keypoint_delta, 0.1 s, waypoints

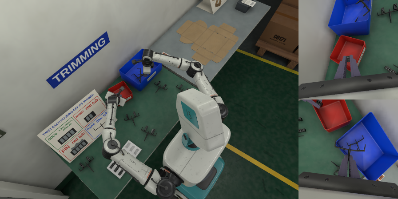R -77 1192 843, -12 98 14, -1 -15 99, 6. L -268 1238 698, -5 80 60, 89 31 -34, 13. Base. Camera 2141, -4 88 47, 100 4 0

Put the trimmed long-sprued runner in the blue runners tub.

R518501571490496516499498503 L487546539485494507508501497 B500500500
